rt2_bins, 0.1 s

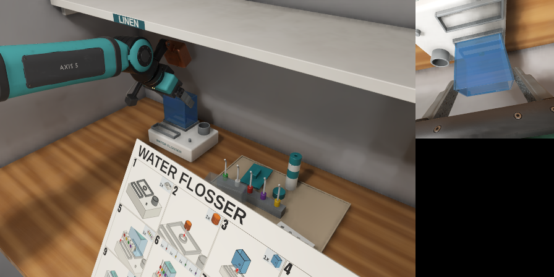R 733 50 996, 64 -1 -77, -1 100 -2, 92. Camera 92 -566 1456, 65 51 -56, 62 -79 0

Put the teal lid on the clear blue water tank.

0 119 127 130 128 128 127 42
